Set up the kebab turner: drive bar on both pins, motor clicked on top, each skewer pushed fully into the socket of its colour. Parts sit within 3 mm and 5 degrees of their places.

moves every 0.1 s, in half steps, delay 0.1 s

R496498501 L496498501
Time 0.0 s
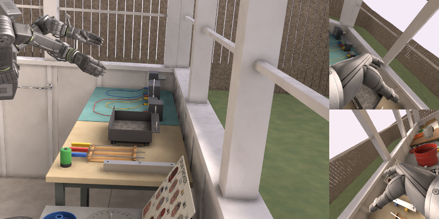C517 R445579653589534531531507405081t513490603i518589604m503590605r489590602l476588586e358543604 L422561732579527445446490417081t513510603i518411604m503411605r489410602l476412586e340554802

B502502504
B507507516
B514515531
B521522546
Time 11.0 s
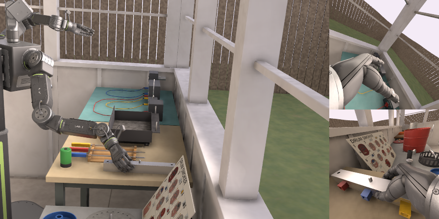C517 R482682633573568505506500400031t513516605i517559605m503559605r489558602l477570592e376648673 L399561828595528487490490401081t513510603i518411604m503411605r489410602l476412586e294554852

R498390499
R496366501e497462464
R495356503501498498500e502456461
R500356515501492498500e506452462
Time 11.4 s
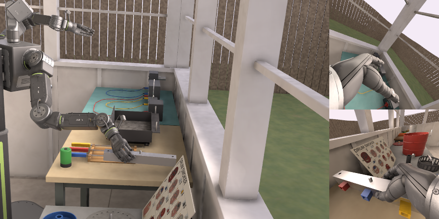C517 R483667633573569504506500400031t513516605i517559605m503559605r489558602l477570592e375644669 L399561828595528487490490401081t513510603i518411604m503411605r489410602l476412586e294554852

R504364530501486498500e508456469
R511392559499474498500e506464477
R517426583499462498500e502476484
R521460601501454498500e499486489
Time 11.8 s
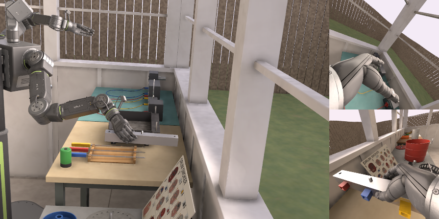C517 R483646637572569509512500401031t513516605i517559605m503559605r489558602l477570592e376637664 L399561828595528487490490401081t513510603i518411604m503411605r489410602l476412586e294554852

R523480610501450498500t501526492r501494498l500499500e500490492
R523492610501448498500e502492494
R522496611501448496500e507490496
R522498611501448496500e511488497
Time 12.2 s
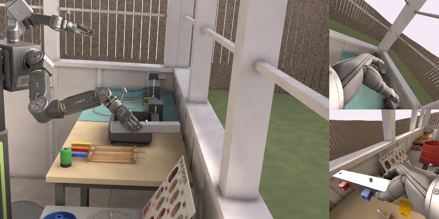C517 R487642654568568527537500407031t513516605i517559605m503559605r489558602l477569592e376635662 L399561828595528487490490401081t513510603i518411604m503411605r489410602l476412586e294554852

R524498612501448496500e518484496
R524498612501448498500
R524498612502448499500
R524498610502448499500
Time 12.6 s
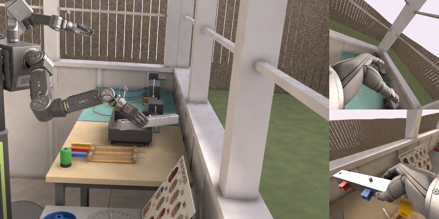C517 R491642673558568545562499421031t513516605i517559605m503559605r489558602l477569592e378632662 L399561828595528487490490401081t513510603i518411604m503411605r489410602l476412586e294554852

R524498610502448499500
R526498611503448497500e549470503
R526496612501448496500t500526492r501495499l499500500e556466507
R526496612501450496500l500499500e561466512
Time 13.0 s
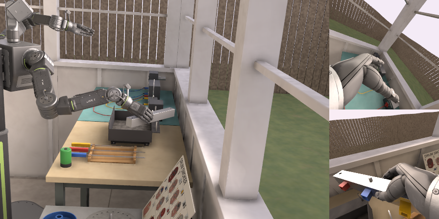C517 R495643692543568560582500442031t513516605i517559605m503559605r489558602l477569592e385629662 L399561828595528487490490401081t513510603i518411604m503411605r489410602l476412586e294554852

R526496612501450498500
R526498612502450499500
R526498611502450499500
R525500606502452499500
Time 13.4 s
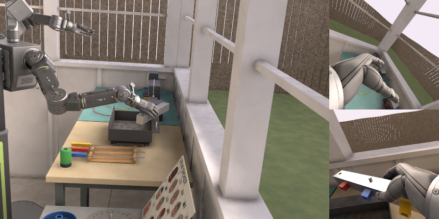C517 R499643710524567570595499467031t512516604i517559605m503559605r490558602l477568592e395624665 L399561828595528487490490401081t513510603i518411604m503411605r489410602l476412586e294554852

R525500600501456496500
R523502591501460496500
R520504580501464498500
R516502564502470499500
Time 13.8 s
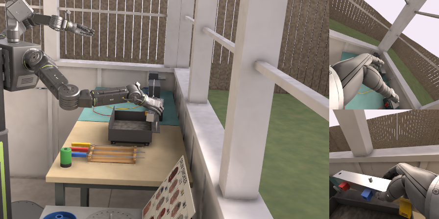C517 R503645728506567574600499493031t512516604i517559605m503559605r490558602l477568592e406620671 L399561828595528487490490401081t513510603i518411604m503411605r489410602l476412586e294554852

R512500549502478499500
R507496529502486499500
hold
hold
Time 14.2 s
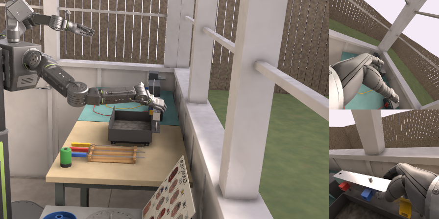C517 R505646737495567574600499507031t512516604i517559605m503559605r490558602l477568592e413618678 L399561828595528487490490401081t513510603i518411604m503411605r489410602l476412586e293554852

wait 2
R496496499
hold
R496500499e502496501
R494508498502500499500
